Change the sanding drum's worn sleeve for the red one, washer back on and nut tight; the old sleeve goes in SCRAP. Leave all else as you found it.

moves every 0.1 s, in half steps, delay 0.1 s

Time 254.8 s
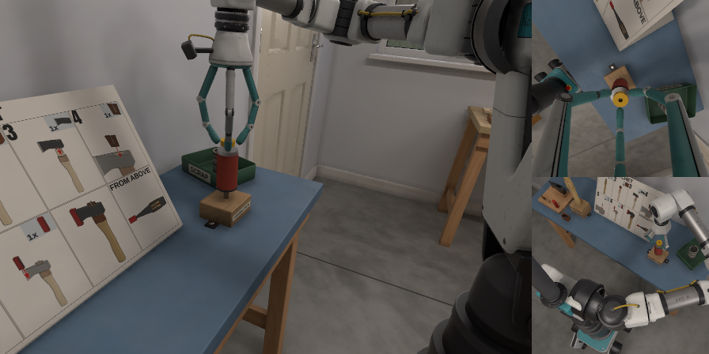C526 R486552409500600500479500598038t500474699i522512699m478512699e550492469

R501498497500352500500
R501498497500352500500
R501498497500350500500
R501498497500350500500
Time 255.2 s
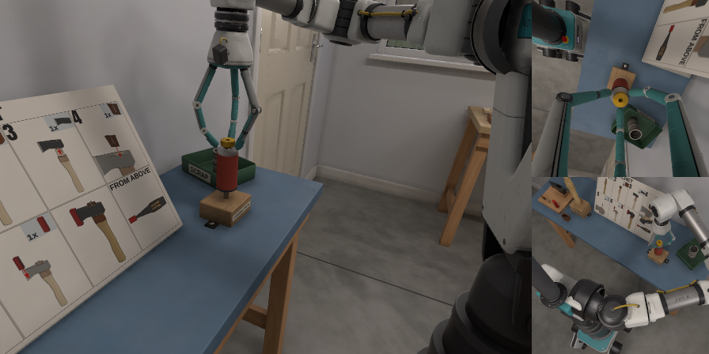C526 R486552409500600500409500542038t500474699i522512699m478512699e550492469

R501498497500350500500e505498502
R501498497500358500500
R501498497500396500500
hold
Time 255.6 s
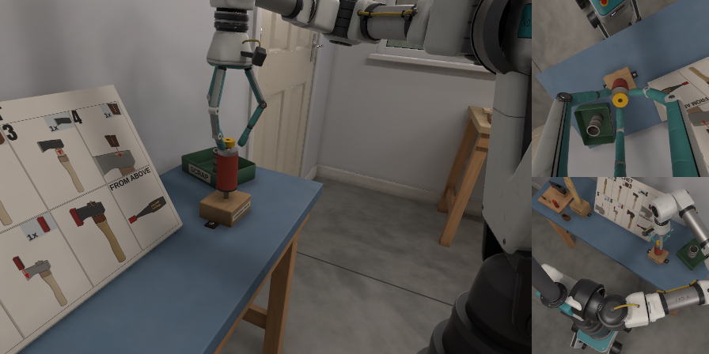C526 R486552409500600500406500466038t500474699i522512699m478512699e550492469

hold
hold
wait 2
Rt500505500i497498500m504498500
hold
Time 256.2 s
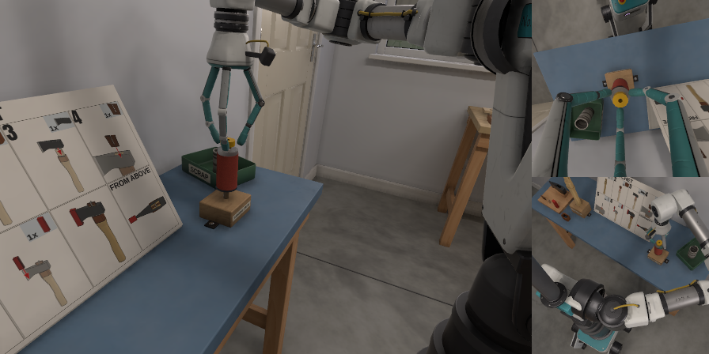C526 R486552409500600500410500457038t500474699i522512699m478512699e550492469

Rt500505500
Rt500505500i497498500m504498500
Ri497499500m504498500
Rt500499500i497499500
Rt500499500i497498501m499501500
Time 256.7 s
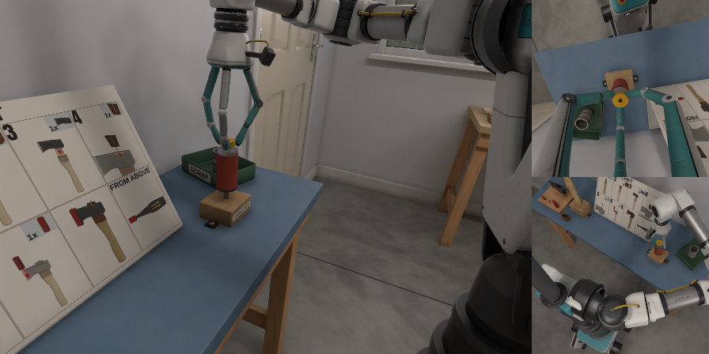C526 R486552409500600500410500457027t500480699i517509700m482510699e550492469

Rt500505498i496498499m505497498
Rt500510498i491495497m510494497
Rm511494497
R501496497501524502500t500508498i491495497
R501496497501568502500
R501498497500610500500
R501498497500636500500
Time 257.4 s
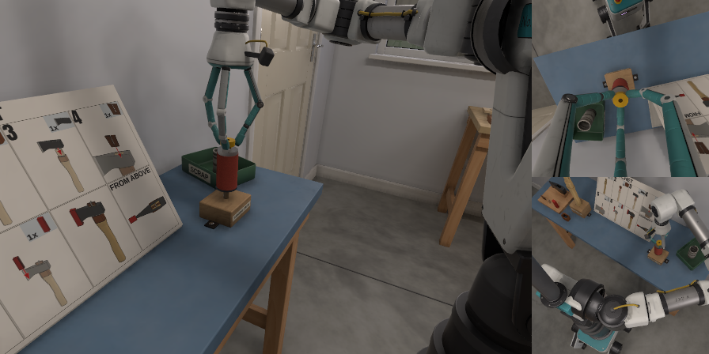C526 R486552409500600500403500475025t500482699i517509699m484510699e550492469

R501498497500646500500e505498502
R501498497500650500500
R501498497500652500500
R501498497500652500500t500509497i489496496m510492496
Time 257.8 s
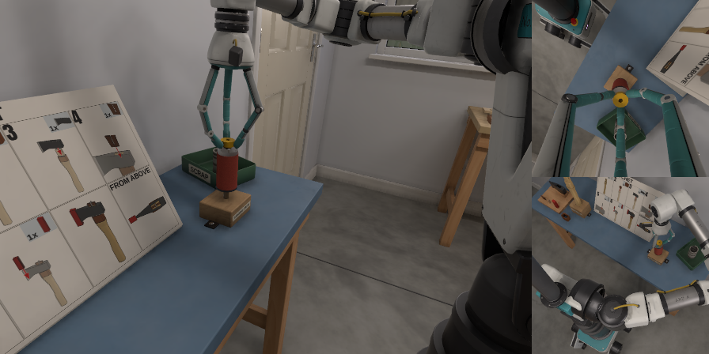C526 R486552409500600500415500552025t500482699i517509699m484510699e550492469

R501498497500650500500t500508497m509492496
R501498497500650500500t500508498i490497497m508493497e505496502
R501496497500650500500
R501496497500650500500
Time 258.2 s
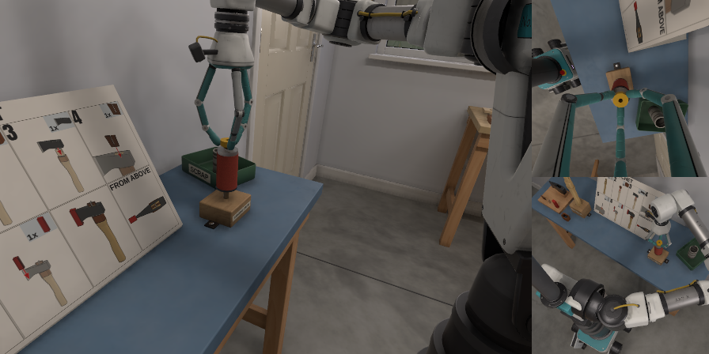C526 R486553409500600500471500596024t500482699i517509699m484510699e550492469

R501496497500650500500
R502498499500650500500
R502498499500650500500e504498501
R503498497500650500500
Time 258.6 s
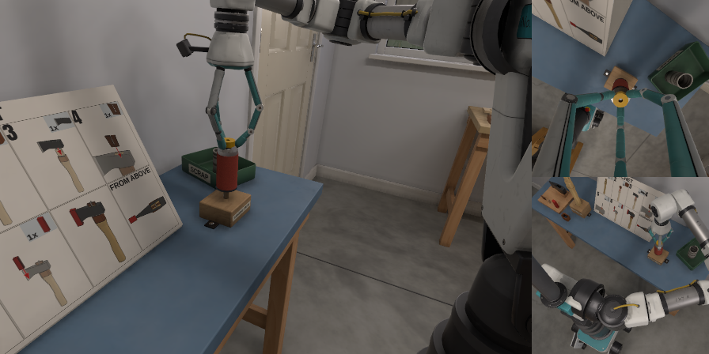C526 R486553409500600500560500580025t500482699i517509699m484510699e550492469

R503498497500650500500
R503498497500650500500
R501498497500650500500
R503498497500652500500t500510497i488495496m511493496e503498501
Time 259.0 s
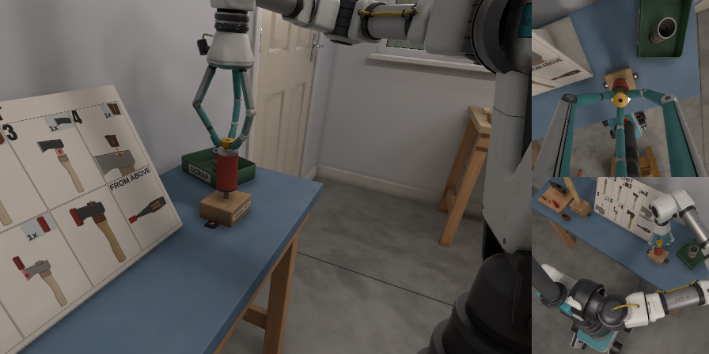C526 R486553409500600500600500510025t500482699i517509699m484510699e550492469

R503498497499652498500t500511497i487495496m513492496
R503498497499650498500t500510497i488495496m511493496
R501496497499650498500t500511497i487495496m512492496
R503496497500650500500t500512496m513492495
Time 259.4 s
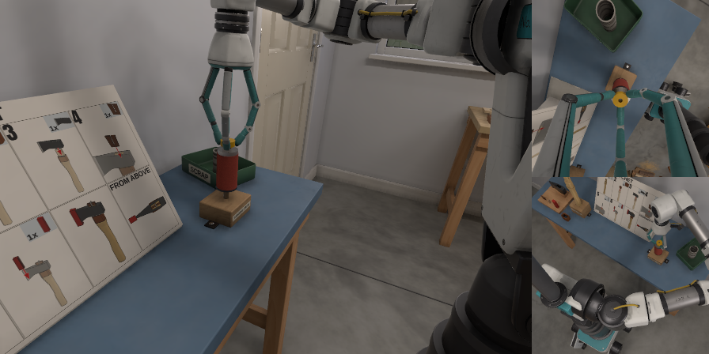C526 R486553409500600500574500433024t500482699i516509699m484510699e550491469

R501498497502650499500e503496501
R503498497500650500500t500510497i489496497m511493496
R501498496500650500500t500510497i488494496m513492495
R501498496500650500500t500509498i489495497m512492496
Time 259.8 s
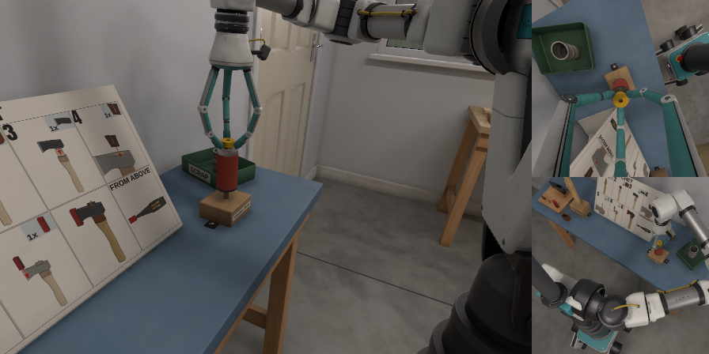C526 R486553409500600500500500400024t500482699i516510699m484510699e550491469

R501498496500626500500t500510497i487494496m513492495
R501496496500582500500t500509497i489495496m511492496
Rt500508497i490496497m510493496
Ri491497498m509494497
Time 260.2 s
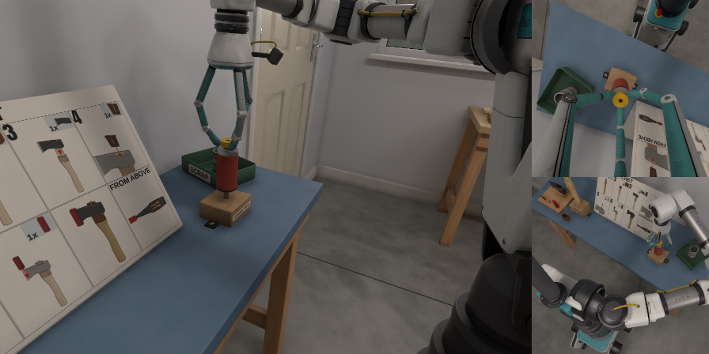C526 R486553409500600500440500420024t500482699i516509699m484510699e550491469

hold
Ri491497497
R501498497t500506499i493497498m508495498
R501498497500498500500t500502499i498499499m503498499
R501498497500488500500t500499500i501500500m499500500
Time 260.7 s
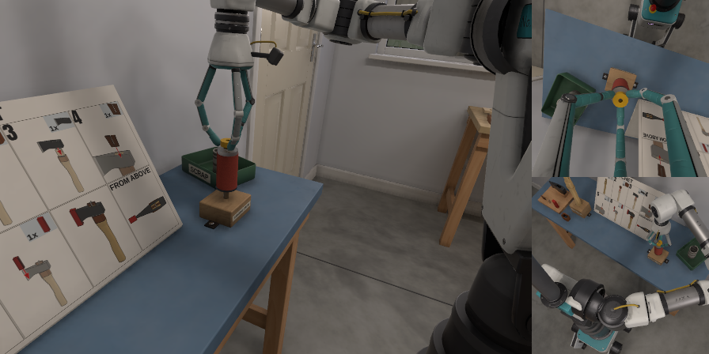C526 R486553409500600500438500421025t500481699i517509699m483510699e550491469

R501498497500450500500t500499500i501501500m499501500e508496504
R501498497500406500500t500498500i502501500m498501500
R501496497500372500500t500498500i502501500m498502500
R501498497502356499500t500495500i504502500m496502500
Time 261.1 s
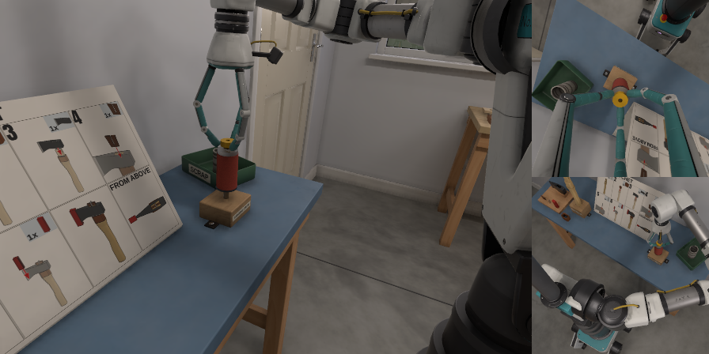C526 R486553409500600500474500404030t500479699i519511699m481511700e550491469

R501498497502352499500
R501498497500350500500i503502500
R501496497500350500500e505498502
R501498497500350500500
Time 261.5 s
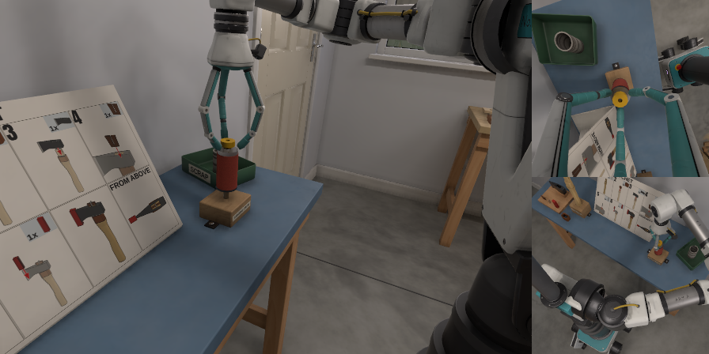C526 R486553409500600500553500415038t500474699i522513699m478513700e550492469

R501498497501350502500
R501498497500350500500
R501498497500350500500
R501496497500352500500e505500502
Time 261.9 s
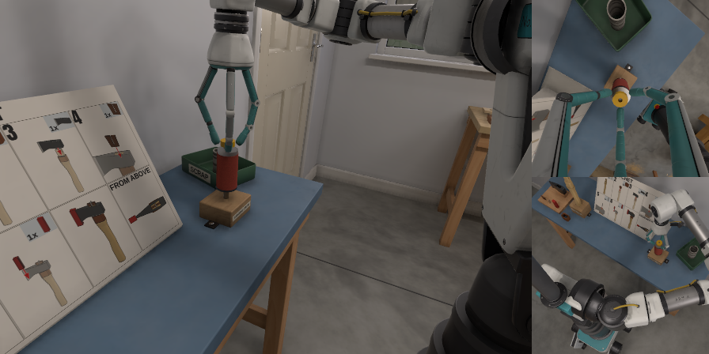C526 R486553409500600500598500482038t500474699i523513699m478513700e550492469

R501498497500352500500
R501498497500350500500
R501498497500350500500
R501498497500350500500
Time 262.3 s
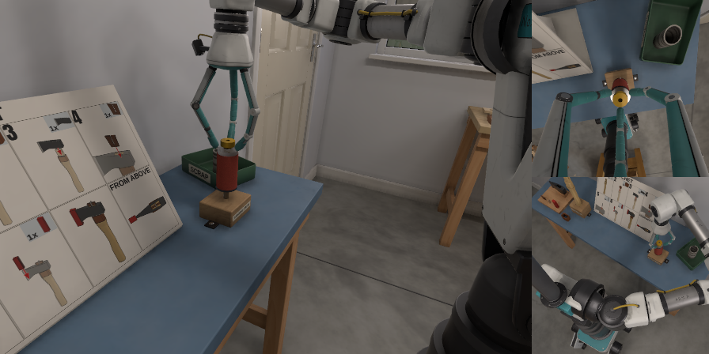C526 R486553409501600500580500560038t500474699i523513699m478513700e549492469

R501496497500350500500e505500502
R503498497500350500500
R501498497500350500500
R501498497498350501500
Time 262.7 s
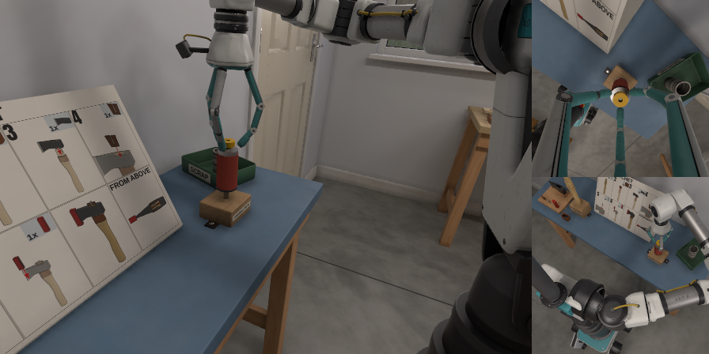C526 R486553409500600500509500600038t500474699i523513699m478513700e549492469

R501498497498350501500e510500505
R502498499500352500500
R501498497500352500500
R501496497500350500500
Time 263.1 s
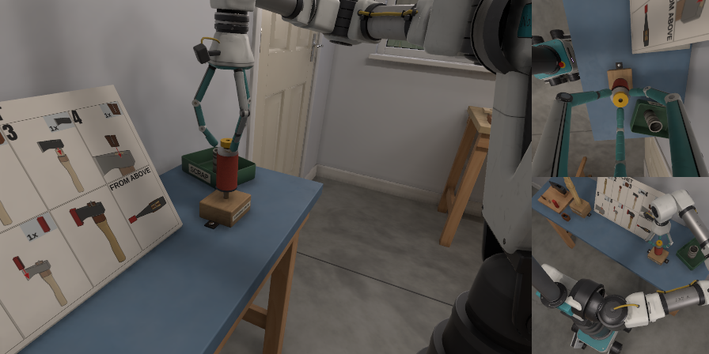C526 R486553409500600500433500574038t500474699i523513699m478513700e550492469

R501496497500350500500
R501498497500350500500
R501498497500350500500e505498502
R501498497500358500500
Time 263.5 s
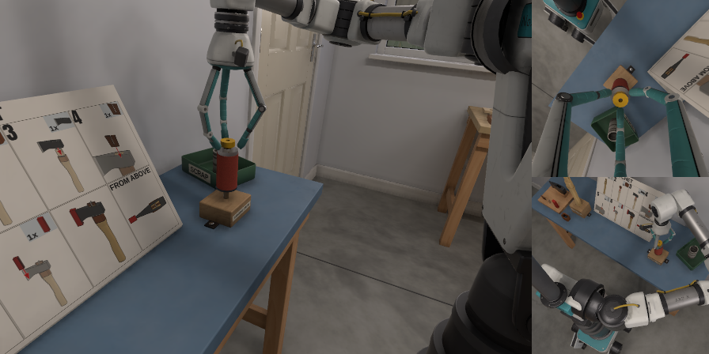C526 R486553409500600500400500501038t500474699i523513699m478513700e550492469

R501496497500396500500
hold
hold
hold
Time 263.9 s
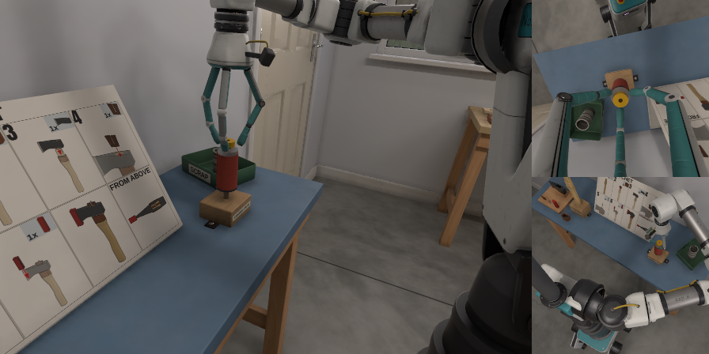C526 R486553409500600500410500457038t500474699i523513699m478513700e550492469

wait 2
Rt500504500i496498500m505497500
R501498497
Rt500504500i496498500
Rt500504500i496498500m505497500
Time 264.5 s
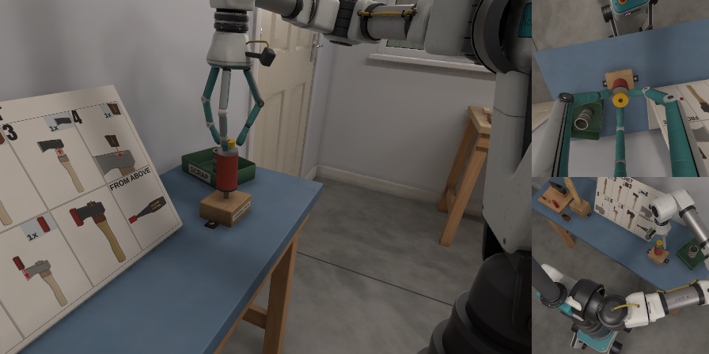C526 R486553409500600500410500457030t500478699i519511699m482510700e550492469

Rt500504500i496498500
Rt500504500i496498500m501500500
Rt500501499i497498499m504498498
Rt500505498i492495497m510494496
Rt500507497i490494496m513492495
Rt500507498m511493496
R501498497500524500500
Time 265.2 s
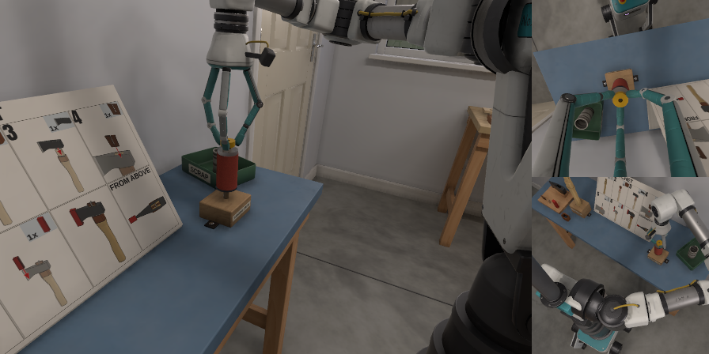C526 R486553409500600500410500457024t500481699i516509699m484509699e550492469

R501498497500568500500
R501498497500610500500
R501498497500636500500i490496497
R501498497502646499500e506498504
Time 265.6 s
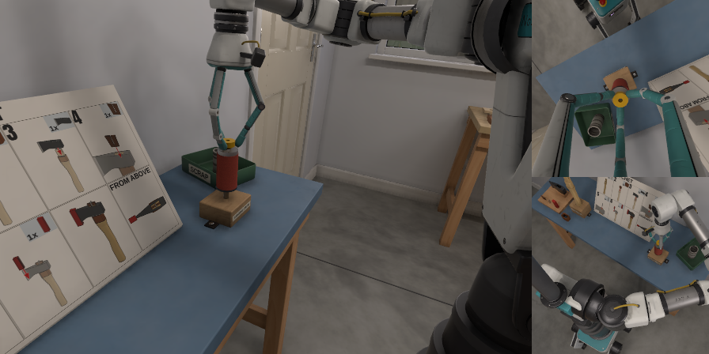C526 R486553409500600499400500503024t500481699i516509699m484510699e550492469

R501498497502650499500
R501498497502650499500
R501498497500652500500
R501498497501650502500m510493497
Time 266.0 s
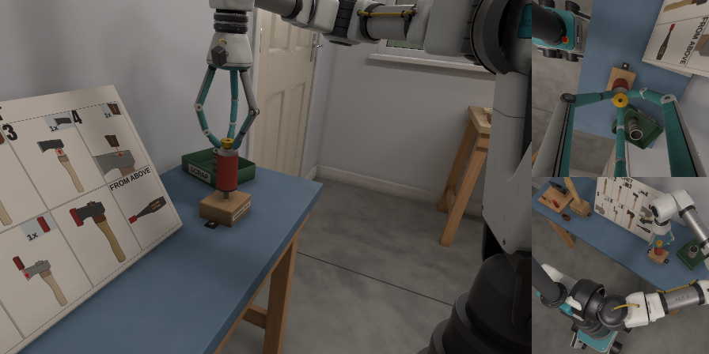C526 R486553409501600500434500575024t500481699i516509699m484510699e549492469

R501498497501650502500t500508498i488495496m511492496e508498504
R501498497500650500500t500507498i489496496
R501498497500652500500i490496497m510493497
R501498497500652500500
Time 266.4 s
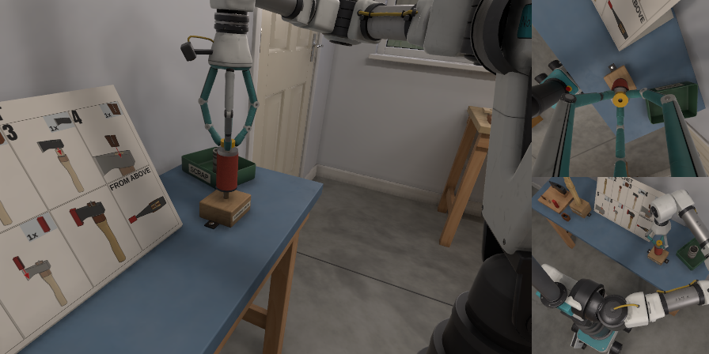C526 R486553409500600500501500600024t500481699i516509699m484509699e550492469

R501498497500650500500
R501498497500650500500e508496504
R501498497500650500500t500508498i488495496m512492496
R501498497500650500500t500506499i490496497m510493497
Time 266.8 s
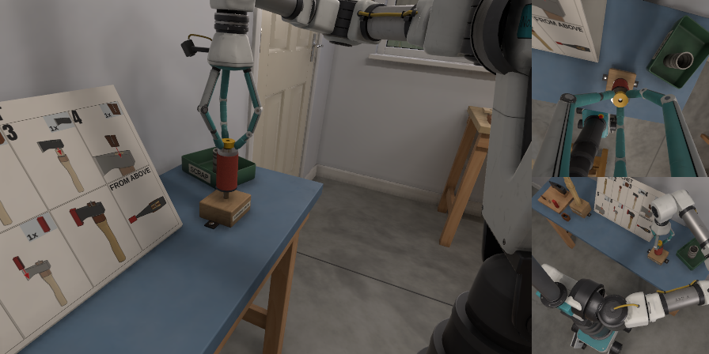C526 R486553409500600500581500558024t500481699i516509699m484509699e550491469

R501498497500650500500
R501498497500650500500t500507498i489496496
R501498497502652499500i490496497
R501498497502652499500e503498501
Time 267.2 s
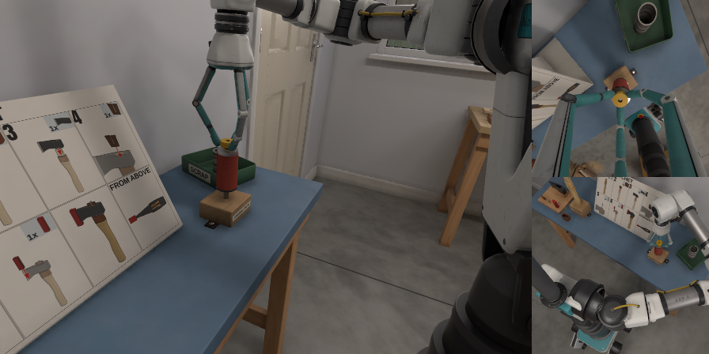C526 R486553409500600500598500479024t500481699i516509699m484509700e550492469

R501498497500650500500
R501498497500650500500i489495497m512492496
R501498497500650500500i490496497m510493496
R501498497500650500500e503498501
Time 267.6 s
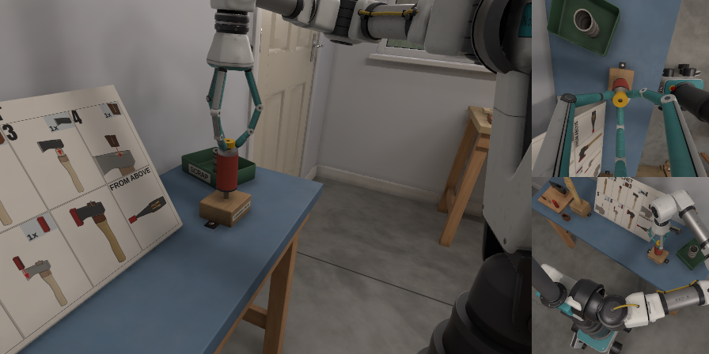C526 R486553409500600500550500414024t500481699i516509699m484509700e550492469

R501498497500650500500i489495496m512492496
R501498497500650500500m511492496
R501498497500652500500i490496497m510493497
R501498497500626500500t500508498i488495496m511492496
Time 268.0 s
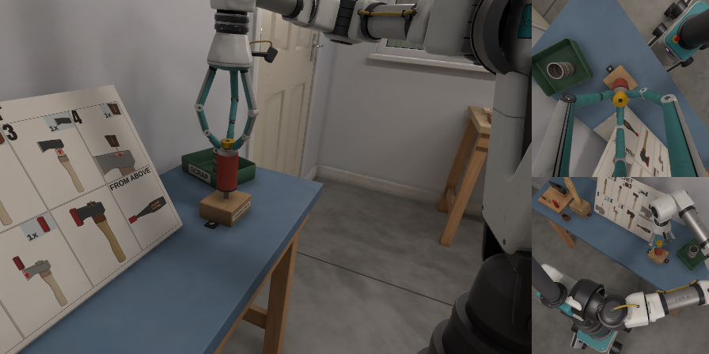C526 R486553409500600500470500405024t500481699i516509699m484509699e550491469

R501498497500582500500t500507498i489496496
Ri490496497m510493497
hold
Rt500506498
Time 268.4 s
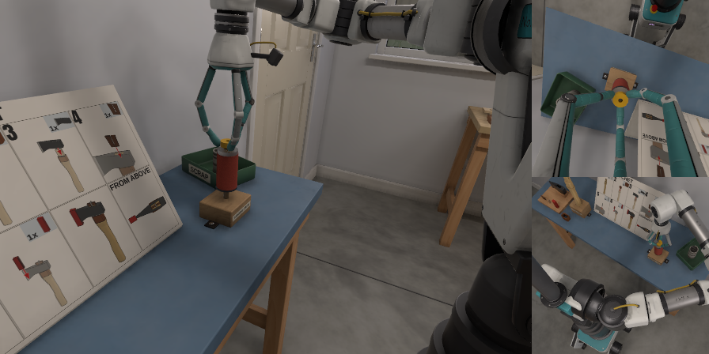C526 R486553409500600500438500421024t500481699i516509699m484509700e550492469

hold
Rt500505499i492497498m508495498
R501498497500498500500t500502500i497499499m503498499
R501498497500488500500t500499500i501500500m499500500
R501498497500450500500t500499500i501501500m499501500e505496502
R501498497500406500500t500498500i502501500m498501500
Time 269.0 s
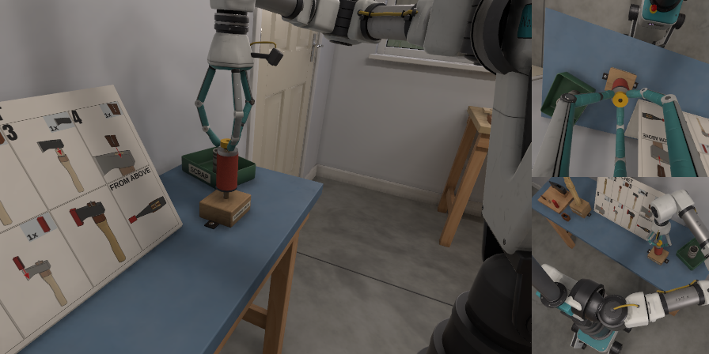C526 R486553409500600500441500419027t500480699i517510699m483510700e550492469

R501498497500372500500t500498500i502501500m498501500
R501498497500356500500t500495500i504502500m495503500
R503498497500352500500
R501498497500350500500e505498502
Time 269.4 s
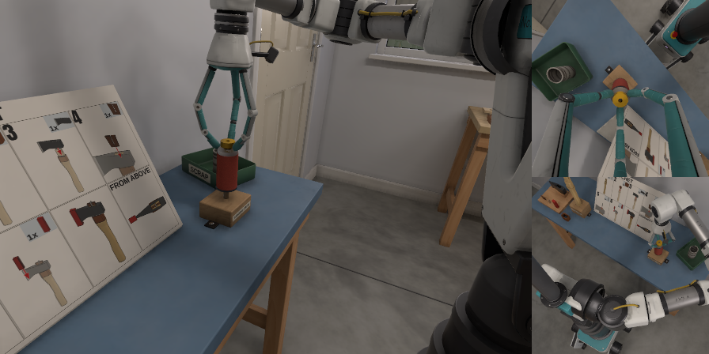C526 R486553409500600500504500400035t500476699i520512699m479512700e550492469

R501496497501350502500m500501499
R501496497501350502500i501500500
R501496497501350502500
R501498497500352500500
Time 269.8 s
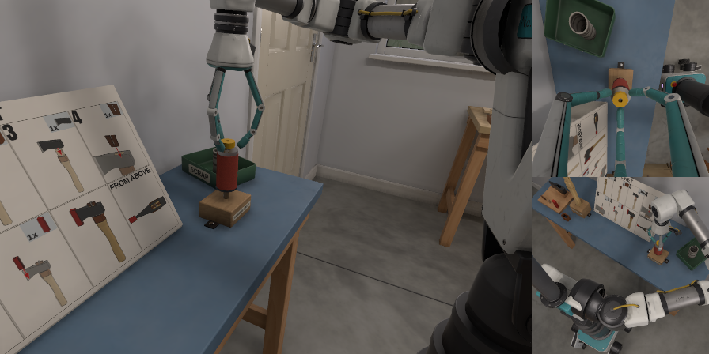C526 R486553409500600500577500436038t500474699i522513699m478513699e550491469

R501498497500352500500
R501498497500350500500e505498502
R501498497501350502500
R501498497501350502500
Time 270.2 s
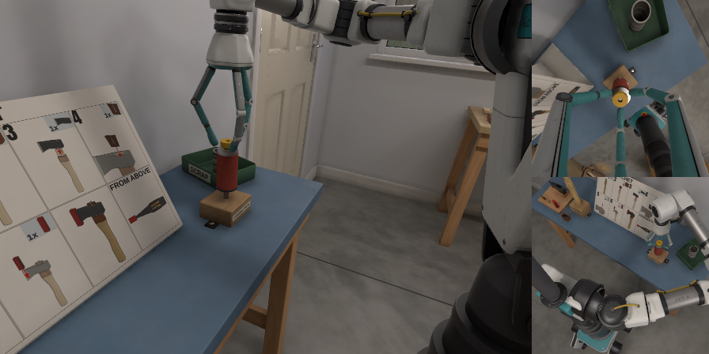C526 R486553409500600500599500513039t500474699i522513699m478513699e550491469

R501498497501350502500
R501498497500350500500
R501498497500350500500
R501498497500352500500e505498502
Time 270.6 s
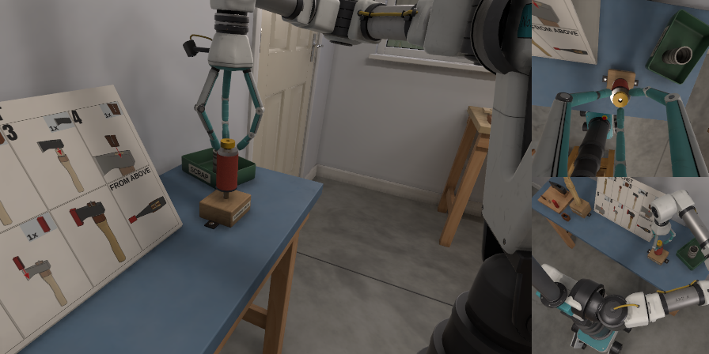C526 R486553409500600500557500582039t500474699i522513699m478513699e550492469

R501498497500352500500
R501498497500352500500
R501496497500350500500
R501496497501350502500
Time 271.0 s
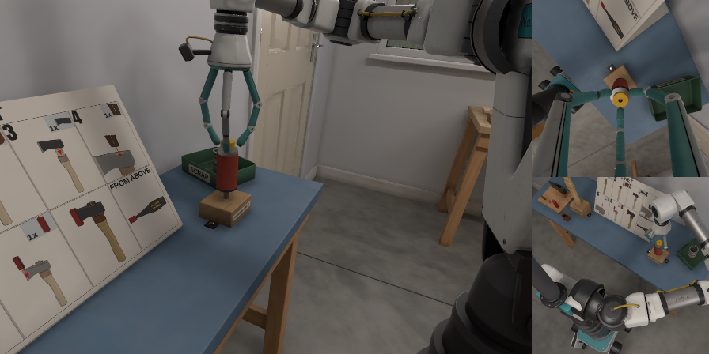C526 R486553409500600500479500598039t500474699i522513699m478513699e550492469

R501498497501350502500
R503498497500350500500e505498502
R503498497500350500500
R501498497500350500500
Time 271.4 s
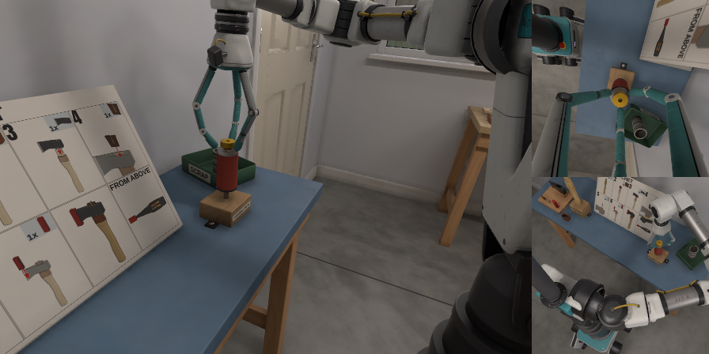C526 R486553409500600500414500550039t500474699i522513699m478513699e550492469

R501498497500350500500
R501498497500358500500
R501498497500396500500
hold
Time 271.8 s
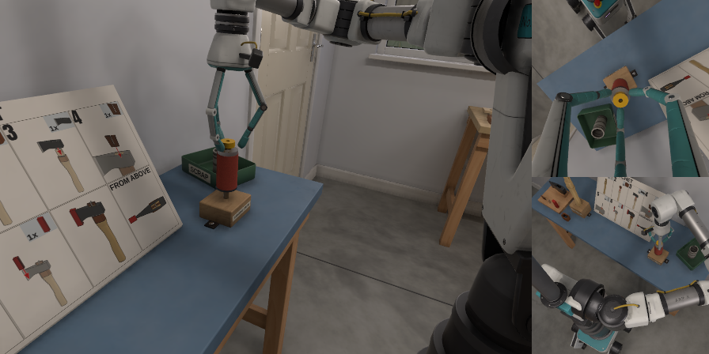C526 R486553409500600500402500481039t500474699i522513699m478513699e550492469

hold
hold
hold
hold
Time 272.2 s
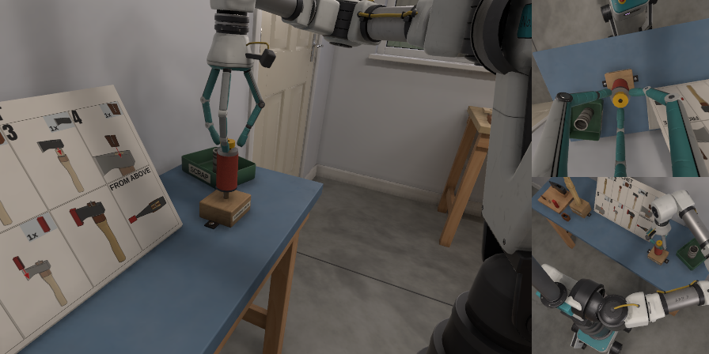C526 R486553409500600499410500457039t500474699i522513699m478513699e550493469

Rt500504500i496498500m503498500
hold
Ri496498500m503498500
Rt500504500i496498500m503498500
Ri496498500m503498500
Rt500504500i496498500m503498500
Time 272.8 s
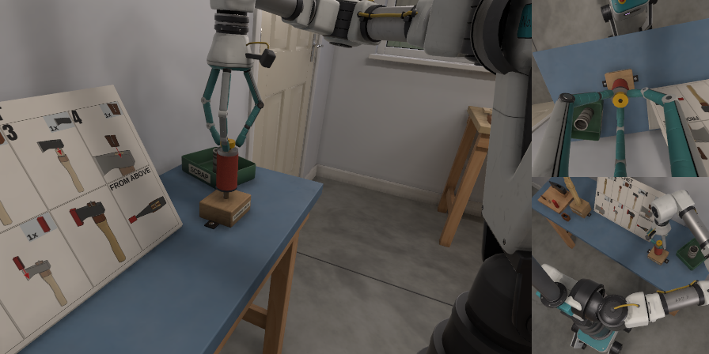C526 R486553409500600499410500457028t500480699i517510700m482511699e550493469

Rt500499500i499499500m500499500
Rt500504499i494496498m506497498
Rt500508497i488493495m511494496
Rt500511496i485492494m514492495
R501496497502524499500t500510497i486492495
R501496497502568499500e503494501
R499496498500612500500
R501496497500638500500i486493495m512492496
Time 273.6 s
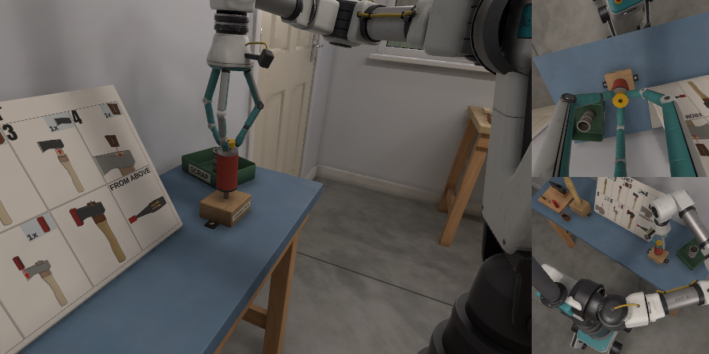C526 R486553409500600500405500467024t500482698i516509699m484510699e550493469

R501496497500646500500
R501496497500648500500
R501496497500650500500e505496502
R501496497500650500500
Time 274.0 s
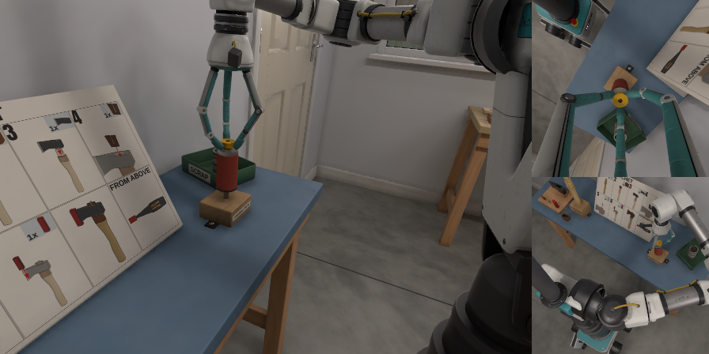C526 R486553409500600500414500552024t500482699i516508699m484510699e550492469

R501496497500650500500
R501496497502650499500i485494495m511491496
R501496497502652499500
R501498497502652499500e505498502
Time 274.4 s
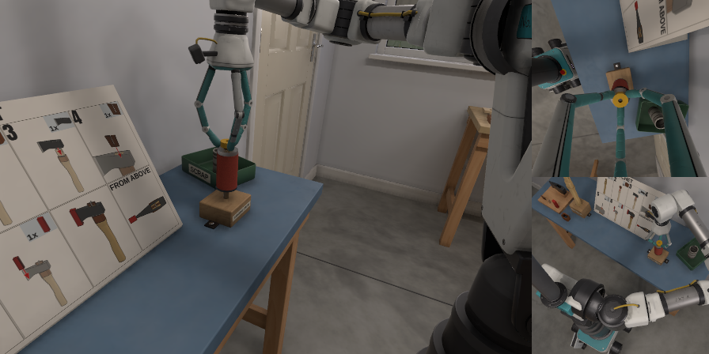C526 R486553409500600500471501596024t500482699i516508699m484510699e550492469

R503498497500650500500
R503496497501650502500
R503496497500650500500
R501496497500650500500
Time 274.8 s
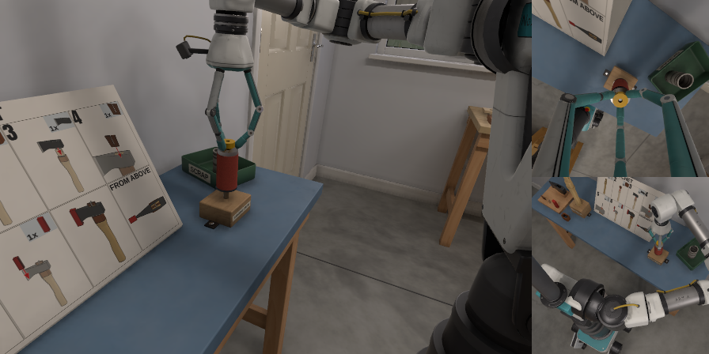C526 R486553409500600500560500580024t500482699i516509699m484509699e550492469

R501498497500650500500e505498502
R501498497500650500500
R503496497500650500500
R501496497500652500500
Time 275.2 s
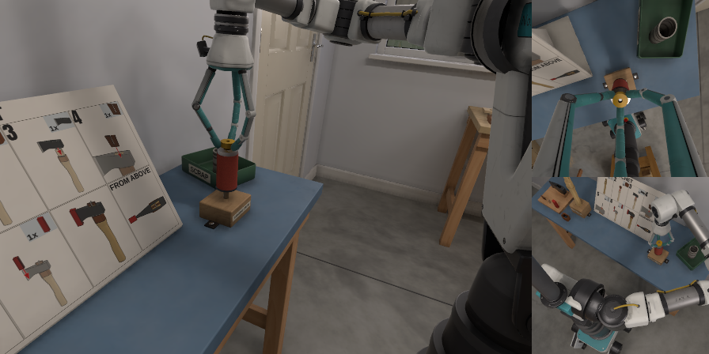C526 R486553409500600500600500510024t500482699i516509699m484509699e550492469

R501496497500652500500
R501498497502650499500e500498500
R501498496500650500500
R501496496500650500500
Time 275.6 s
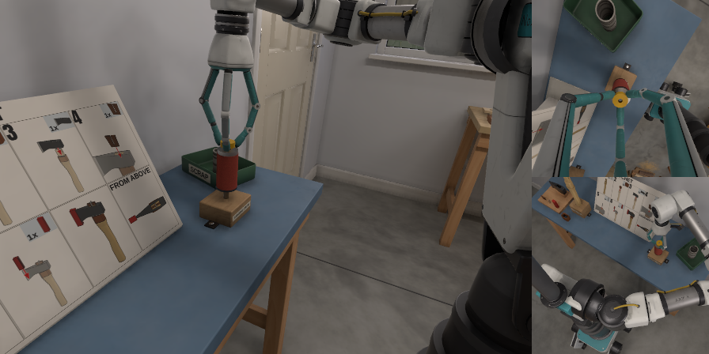C526 R486553409500600500574500433024t500482699i516509699m483509699e550491469

R501496497500650500500t500506498i490497497m508494497
R501496497500650500500t500507498i488496496m509494496
R501498497500650500500t500508498i487495496m511493496e502496499
R501498497500652500500
